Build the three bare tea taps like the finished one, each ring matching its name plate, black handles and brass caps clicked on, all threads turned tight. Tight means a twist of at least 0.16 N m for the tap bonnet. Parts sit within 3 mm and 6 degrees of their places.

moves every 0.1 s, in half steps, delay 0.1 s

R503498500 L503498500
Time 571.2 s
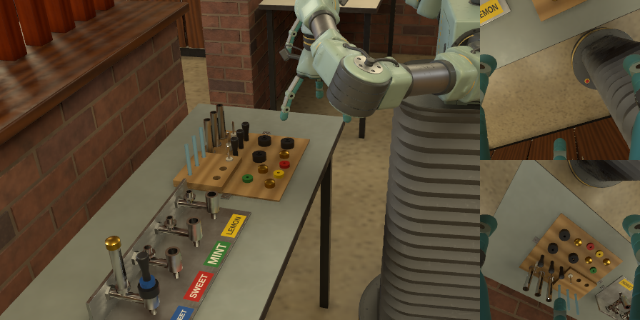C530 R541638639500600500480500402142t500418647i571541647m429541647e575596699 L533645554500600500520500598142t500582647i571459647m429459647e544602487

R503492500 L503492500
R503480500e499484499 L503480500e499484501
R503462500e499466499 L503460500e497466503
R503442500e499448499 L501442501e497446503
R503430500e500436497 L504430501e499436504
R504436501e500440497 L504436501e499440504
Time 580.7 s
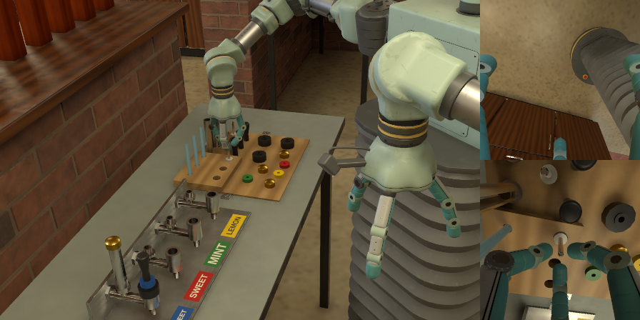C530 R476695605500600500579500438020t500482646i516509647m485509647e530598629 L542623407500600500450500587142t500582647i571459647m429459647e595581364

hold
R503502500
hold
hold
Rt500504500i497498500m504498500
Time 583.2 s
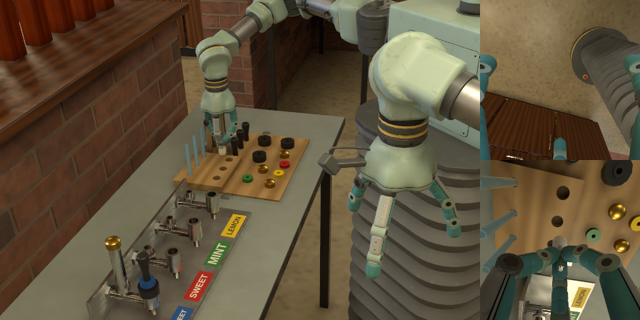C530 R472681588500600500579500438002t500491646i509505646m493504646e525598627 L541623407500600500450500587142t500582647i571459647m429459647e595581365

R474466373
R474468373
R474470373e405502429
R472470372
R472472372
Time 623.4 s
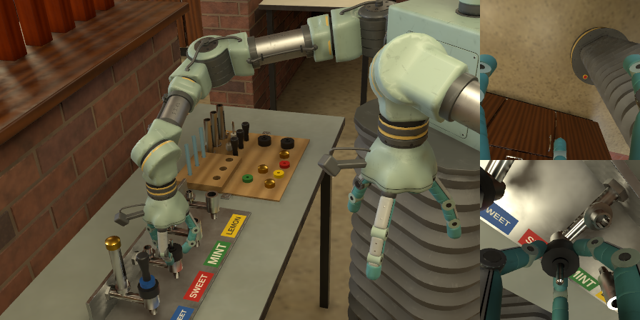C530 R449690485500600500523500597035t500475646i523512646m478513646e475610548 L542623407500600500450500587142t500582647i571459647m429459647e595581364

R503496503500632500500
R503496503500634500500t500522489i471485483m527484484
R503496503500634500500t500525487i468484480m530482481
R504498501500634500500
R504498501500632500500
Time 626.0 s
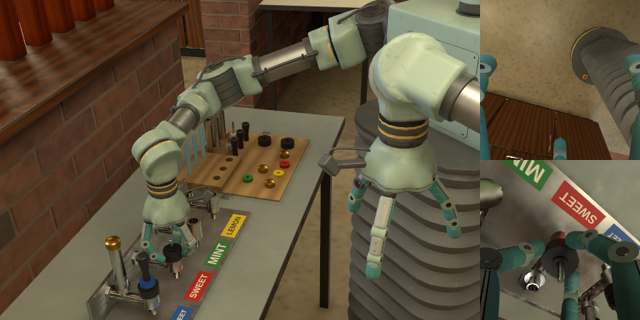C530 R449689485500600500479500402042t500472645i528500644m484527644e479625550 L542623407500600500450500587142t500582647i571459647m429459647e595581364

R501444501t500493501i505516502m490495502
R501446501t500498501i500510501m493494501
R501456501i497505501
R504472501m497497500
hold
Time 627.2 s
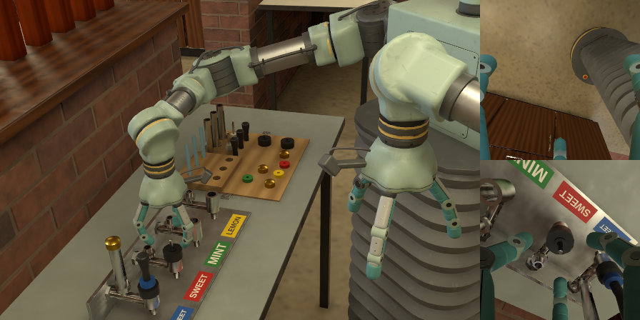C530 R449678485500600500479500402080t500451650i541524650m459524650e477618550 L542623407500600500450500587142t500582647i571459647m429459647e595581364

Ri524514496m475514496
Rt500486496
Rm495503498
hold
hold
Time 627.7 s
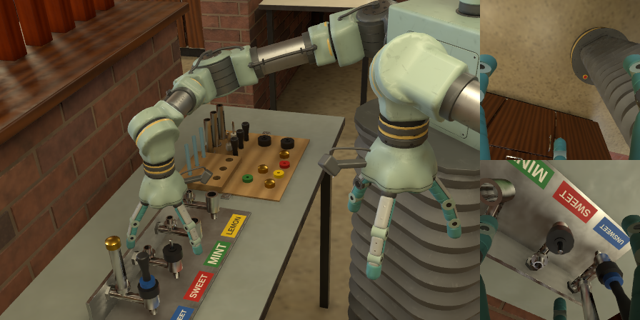C530 R449678485500600500479500402142t500419647i570541647m429541647e477618550 L542623407500600500450500587142t500582647i571459647m429459647e595581364

R507490513500496500500t500505501i497498500m503498500
R516486526500490500500t500514500i490494499m510494500
R533486553500480500500t500513500m510494500
R549492576500472500500t500509499i491495499m510495499
R559500597500464500500t500505500i490494500m509495500
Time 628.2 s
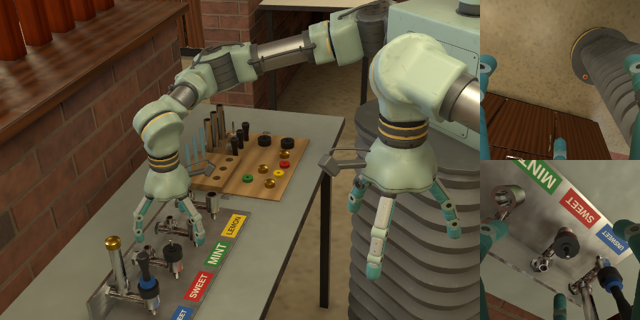C530 R452677490500600500486500401124t500431647i561535647m439535647e477617555 L542623407500600500450500587142t500582647i571459647m429459647e595581364

R565502608500458500500t500504500i489494500m510494500
R568504614500456500500t500505500i489494500m511494500
R570504613500456500500t500506500i490494500m510494500
R570508613501456499500t500507500i489494500m510494500
R570508610501456499500t500508500i489494499m510494500
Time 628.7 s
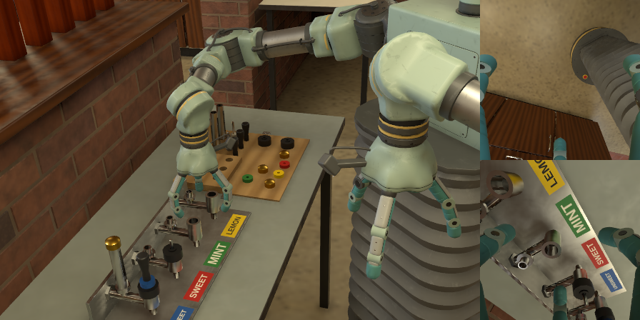C530 R465678514499600500517500401097t500439647i547527646m453527647e483616579 L542623407500600500450500587142t500582647i571459647m429459647e595581364

R570512613501456499500t500509500i490494495m510494496
R571514611500456497500t500509500i490494491m510494492
R570520613500456497500t500509500i489493487m511494488
R570522610500456500500t500509498i490494490m511494489
R568526608500456500500t500512492i496498494m504498494
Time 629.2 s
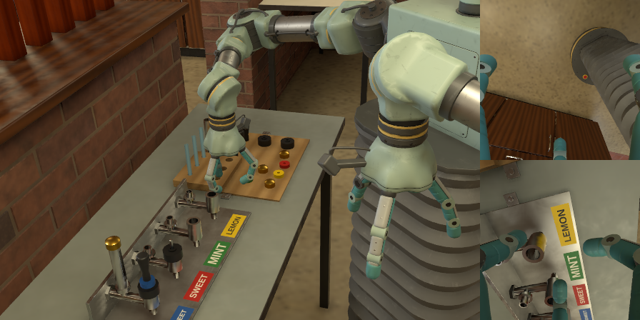C530 R479681538500600500548500412062t500452647i529517636m469518637e496611603 L542623407500600500450500587142t500582647i571459647m429459647e595581364

R568526608500456500500t500512489i497499498m503498497
R568528608500456500500t500513488m502499499
R568528608500458500500t500510495i497498499m501499499
R568528608500458500500t500506500i490494495m509495495
R568530608500458500500t500497502i500500501m501499500
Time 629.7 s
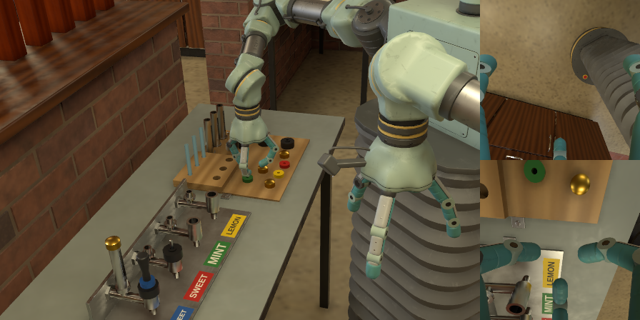C530 R493688561500600500573500432043t500470634i525514632m474515633e514601620 L542623407500600500450500587142t500582647i571459647m429459647e595581364

R568530608500458500500t500499498
R567532607500458500500t500501496
R567532607500458500500t500505497i495497497m506497497
R567534604500458500500t500501499i501500500m499501500
R562532597501460501500t500501500
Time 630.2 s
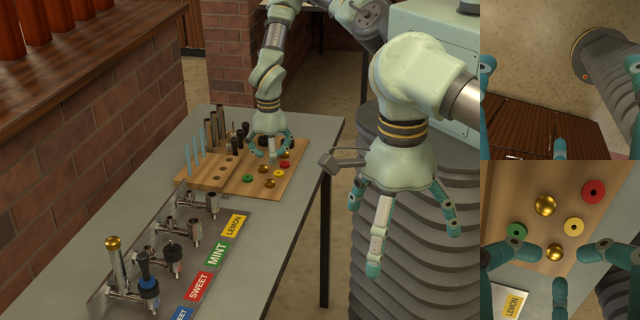C530 R507695584500600499591500458037t500472633i522513632m478513631e529588628 L542623407500600500450500587142t500582647i571459647m429459647e595581365

R555530585501466501500t500499500m496502502
R537532560501476501500
R524532536500486500500
R510524512
R506512503
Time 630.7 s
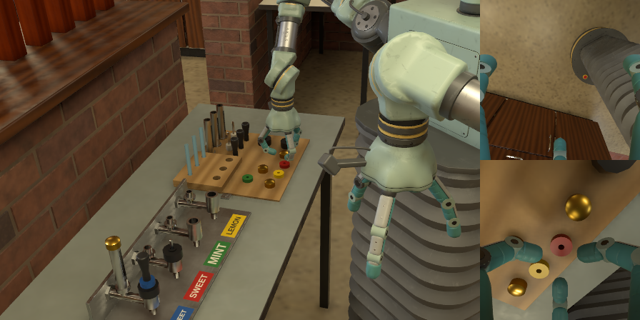C530 R515703599500600500597500477042t500471633i525514633m475514633e534582630 L542623407500600500450500587142t500582647i571459647m429459647e595581365

hold
hold
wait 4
R503498497
hold
hold
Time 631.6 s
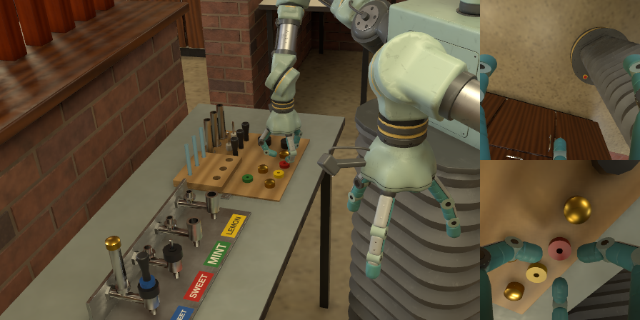C530 R515704599500600500597500478042t500471633i525514633m475514633e533584630 L542623407500600500450500587142t500582647i571459647m429459647e595581365

hold
R501510499
R501524499
R501538499
R503540500
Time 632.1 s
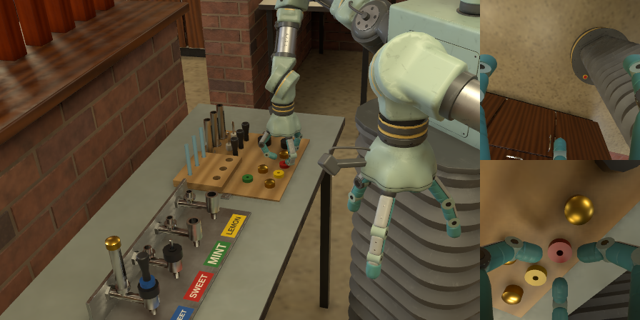C530 R515706599500600500597500478042t500471633i525514633m475514633e532585629 L542623407500600500450500587142t500582647i571459647m429459647e595581365

R503530500
hold
hold
hold
Rt500506500i496498500m504498500
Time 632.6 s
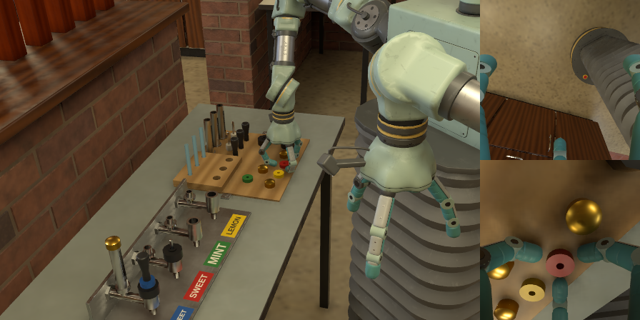C530 R515711599500600500597500478042t500471633i525514633m475514633e529590629 L541623407500600500450500587142t500582647i571459647m429459647e595581365

Rt500507500
Ri495498500m504497500
Rt500504500i495498500m504497500
Ri496497500m504497500
Rt500502500i496497500m505498500
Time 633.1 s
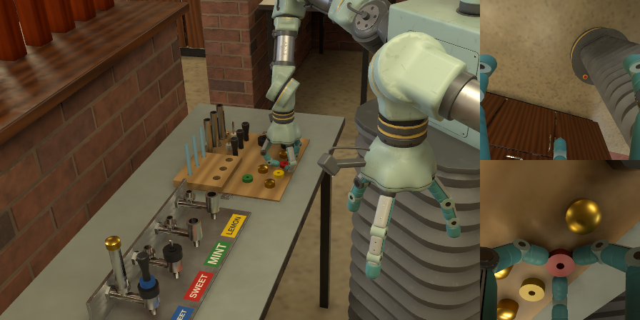C530 R515711599500600500597500478029t500478633i519512633m480511633e529590629 L541623407500600500450500587142t500582647i571459647m429459647e595581365

Rt500503500i496497500m505498500
Rt500499499i498499499m502500499
Rt500501498i496498497m504498497
Rt500502497i495498496
R503496500t500503498
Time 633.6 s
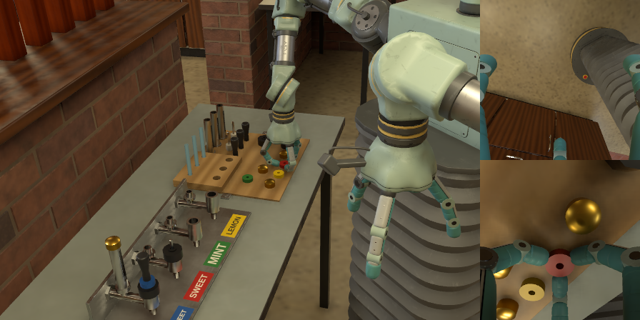C530 R515711599500600500597500478025t500478632i518510633m483510632e529590629 L542623407500600500450500587142t500582647i571459647m429459647e595581365

R501480499t500502499
R497462492i496498498
R482450467500498500500
R464448436500496500500
R449448411
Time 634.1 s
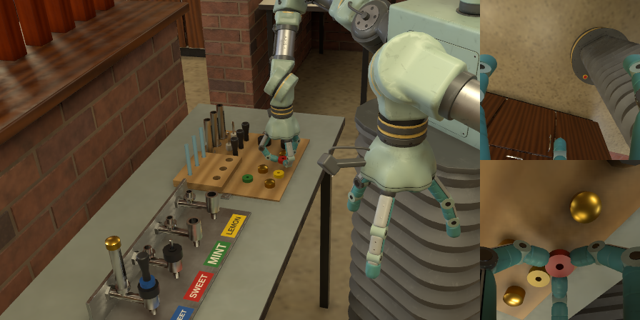C530 R514706596500600500598500478025t500479632i518510632m483510632e530587629 L542623407500600500450500587142t500582647i571459647m429459647e595581365

R440450397500496500500
R437450391500496500500
R437452389500494500500
R436452390500494500500
R439454390500494500500
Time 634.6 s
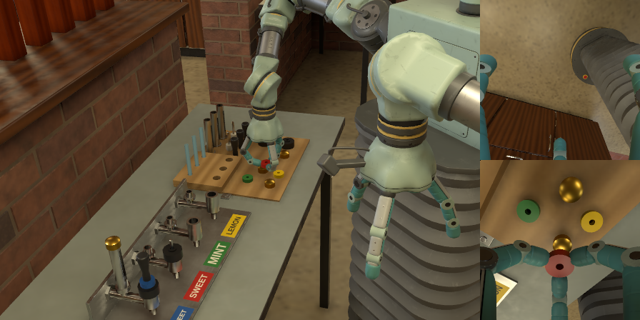C530 R501696574500600500598500481025t500479632i518510632m483510632e524593626 L541623407500600500450500587142t500582647i571459647m429459647e595581365

R437454391500496500500
R436456390500496500500
R435456389500496500500e416556432
R436458387500494500500
R435462389m503497498
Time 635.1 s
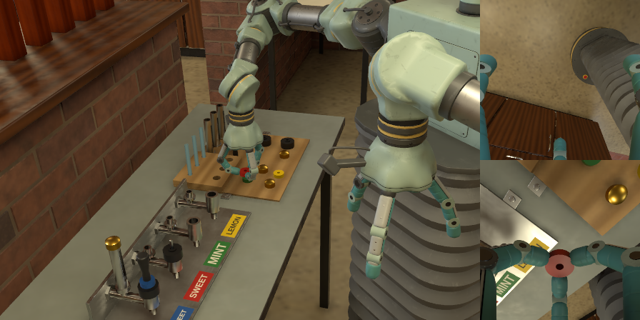C530 R487687551501600500599499485025t500479632i518510632m483510632e509606616 L542623407500600500450500587142t500582647i571459647m429459647e595581365

R436468387501494501500
R436472387
R434476386500494503500
R434478386
R434480386499494501500t500501500i498498499m503499498
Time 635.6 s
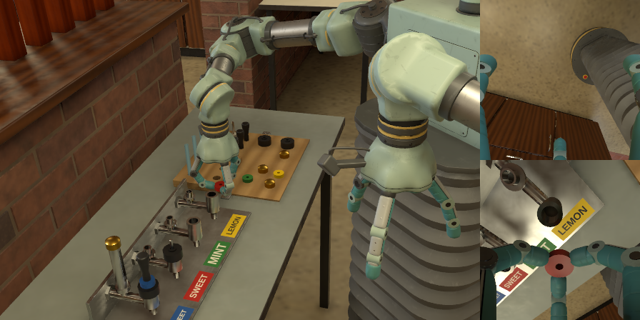C530 R473681526500600500599500489025t500479632i517510632m482509632e492614596 L542623407500600500450500587142t500582647i571459647m429459647e595581364

R434480386
R433482384500494500500
R433484384
R433486387500494500500
R439486396
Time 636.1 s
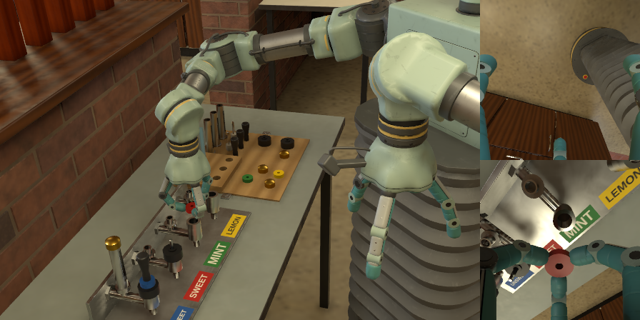C530 R459678501501600500600499492025t500478632i518509632m482509632e480616571 L542623407500600500450500587142t500582647i571459647m429459647e595581364

R448490410499496501500i497499498
R464504436t500502499i496498498
R479518464500498503500
R493518487
hold
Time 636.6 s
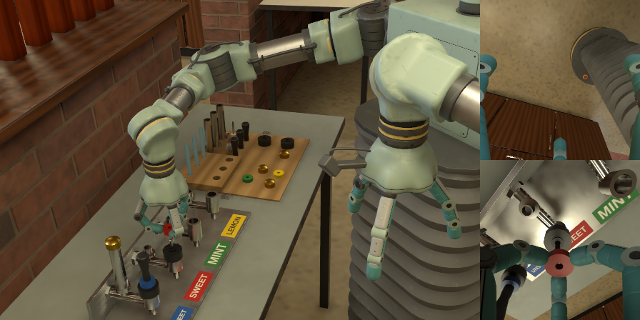C530 R449679485501600501600499495025t500478632i518509632m482509632e477615551 L542623407500600500450500587142t500582647i571459647m429459647e595581364

R501500501499500501500
hold
hold
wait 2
R502498504
hold
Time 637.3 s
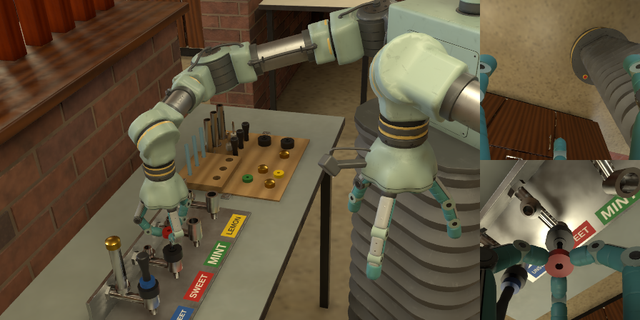C530 R449679485500600500600500495025t500478632i518509632m482509632e477616550 L542623407500600500450500587142t500582647i571459647m429459647e595581364

hold
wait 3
R503500500
R503508500
R503516500
R503518500
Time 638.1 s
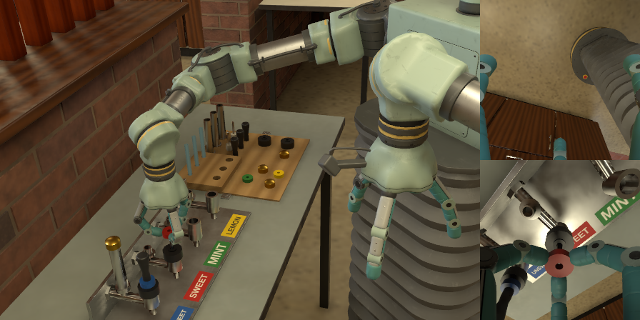C530 R449680485500600500600500495025t500478632i518509632m482509632e477616550 L542623407500600500450500587142t500582647i571459647m429459647e595581364

R503518500
R503526500
R501536501
R503534503
R503522503
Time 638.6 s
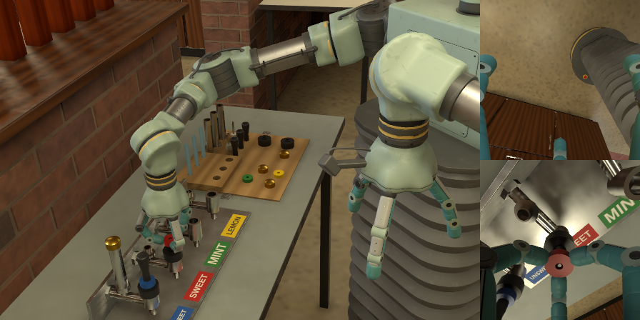C530 R449686485500600500600500495025t500478632i518509632m482509632e478620550 L542623407500600500450500587142t500582647i571459647m429459647e595581364

R503508500
hold
hold
hold
R501498501i498499499m501499500
R501496501t500500501i499500500m501500500
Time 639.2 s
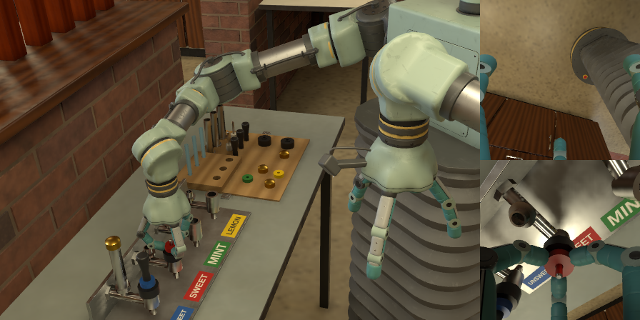C530 R449689485500600500600500495025t500478632i518509632m482509632e478621549 L542623407500600500450500587142t500582647i571459647m429459647e595581364

R501494501t500498500i501501500m499501500
R503492503t500497500i503501500m497502500
R503480503t500496500i504502500m496502500
R501468501t500494500i507504500m494504500
R501460501m495504500
R501462501i504503500
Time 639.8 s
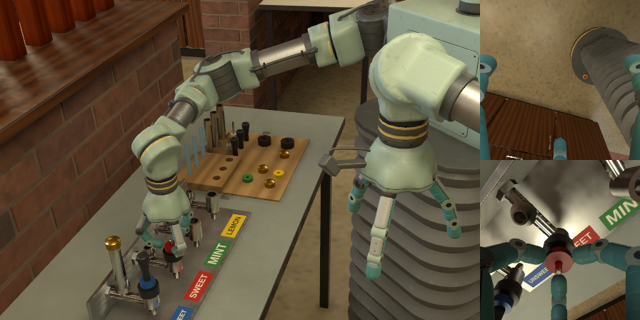C530 R449686485500600500600500495034t500474632i522512632m478511632e478620550 L542623407500600500450500587142t500582647i571459647m429459647e595581364

R503472503
hold
hold
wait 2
Rt500498502i502501502m498502502
Rt500487510i511507510m488507510
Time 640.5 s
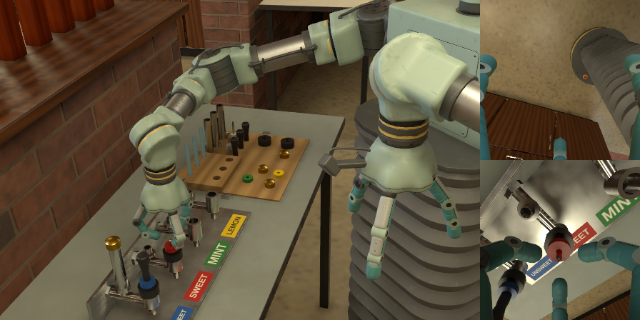C530 R449682485500600500600500495043t500471632i526514633m475514632e477617550 L542623407500600500450500587142t500582647i571459647m429459647e595581364

Rt500468516i528517516m472517516
Rt500455512i537522512m462522513
Rt500464505i534520505m466520505
Rt500476499i522512499m478512499
Rt500490498i510506498
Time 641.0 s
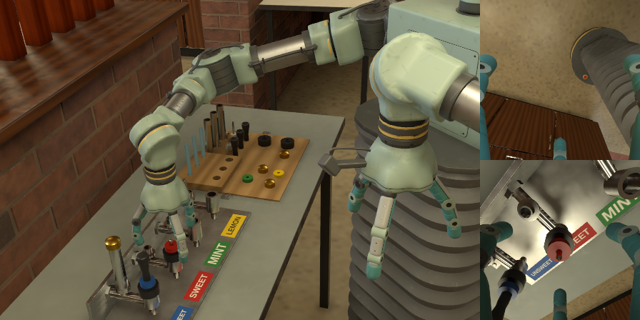C530 R449682485500600500600500495126t500428649i561535649m439535649e477617550 L542623407500600500450500587142t500582647i571459647m429459647e595581364

hold
hold
hold
R502488513500502500500t500512500i493496500m507496500
R502480530500504500500i490494500m510494500
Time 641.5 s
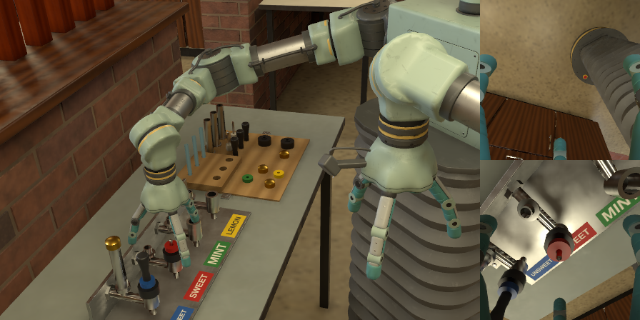C530 R449682485500600500600500495142t500418647i571541647m429541647e477617550 L542623407500600500450500587142t500582647i571459647m429459647e595581364

R502476562500508500500t500511500i490494500m510495500
R504478592500510500500t500507499i491495499m509495499
R502482617500514500500t500506500i491495500m509495500
R504484630500516500500i490494500m509495500
R502486634500516500500t500505500i490494500m510494500
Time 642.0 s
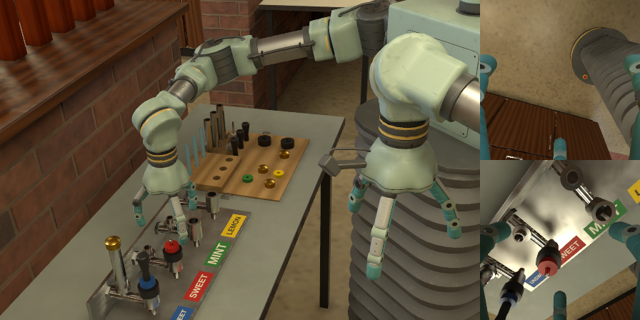C530 R449678498500600500599500489115t500434647i556533647m443533647e478615563 L542623407500600500450500587142t500582647i571459647m429459647e595581364

R504486636500516500500t500506500i490494500m510495500
R505486634500516500500t500508500i490494500m510495500
R505488634501516499500t500508500i490494500m510494500
R505490634501516499500t500508500i490494500m510494500
R502492634500516500500t500508500i490494500m510494500
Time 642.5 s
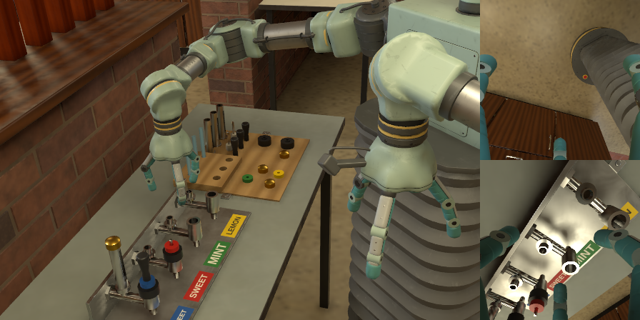C530 R449676527500600500597500477087t500443647i542524647m457525647e486611588 L542623407500600500450500587142t500582647i571459647m429459647e595581364

R502494634500516500500t500508500i490494500m511494500
R504494636500516500500t500510500i489494500m511494500
R504496636500516500500t500512500i489494500m511493500
R505498634500516500500t500512500i489494500m511493500
R504500633500516500500t500513500i490494500m510494500
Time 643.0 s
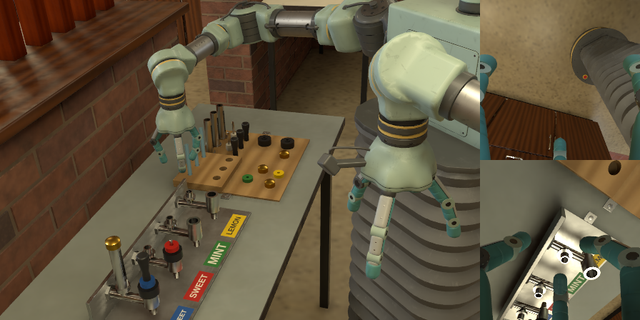C530 R449675556500600500594500466055t500457647i527516647m472516647e498606606 L542623407500600500450500587142t500582647i571459647m429459647e595581364

R505500631500516500500t500513500i495497500m506497500
R504502624500516500500t500513500i496498500m504498500
R503504607501514501500t500502499i496498499m504498499
R504514575t500504498i492495497m508496497
R504522542t500502499i499499499m501499499
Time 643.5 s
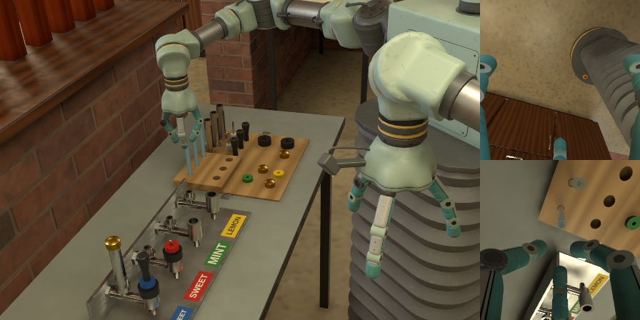C530 R449676583500600499589500455029t500475647i518511647m482511647e509601617 L542623407500600500450500587142t500582647i571459647m429459647e595581364

R503520517501502499500t500507499i497498498m504498498
Rt500507499i496498498m504498498
Rt500505499
Rt500498501i503502501m497502501
Rt500498502i506503503m494503503
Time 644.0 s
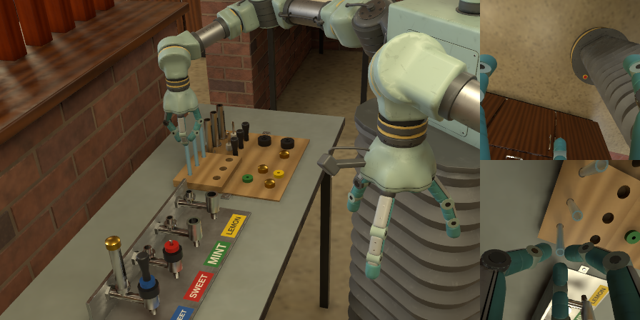C530 R448679589501600500588500453015t500481645i512507644m488507644e510601618 L541623407500600500450500587142t500582647i571459647m429459647e595581364

hold
hold
R504496498
R503496497
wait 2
R504508498
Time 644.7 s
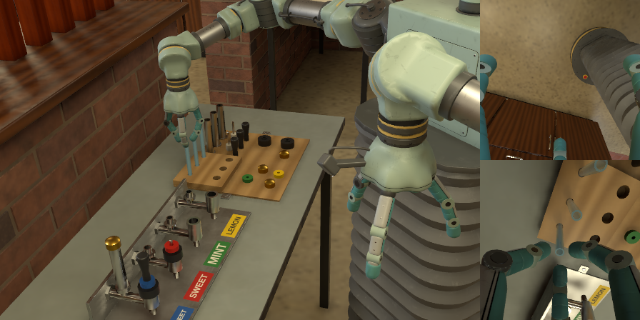C530 R449679589500600500588500453024t500479647i517510647m483510647e510601618 L541623407500600500450500587142t500582647i571459647m429459647e595581364

R504522498
R504546498
R503564497
R501576499
R503578500
